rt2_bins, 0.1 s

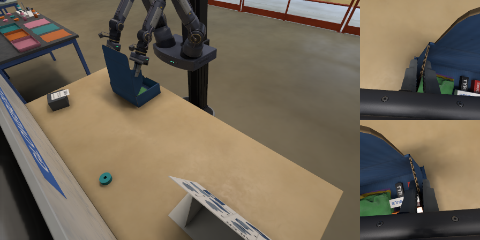R 551 -130 1034, 46 -1 -89, -9 -100 -3, 8. L 544 144 1031, 55 7 -83, 18 -98 4, 8. Base. Camera 1057 1123 1675, -46 -54 -70, -72 69 -6

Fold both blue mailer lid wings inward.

0 128 130 128 128 127 120 235 128 127 128 127 125 140 234 128 128 128
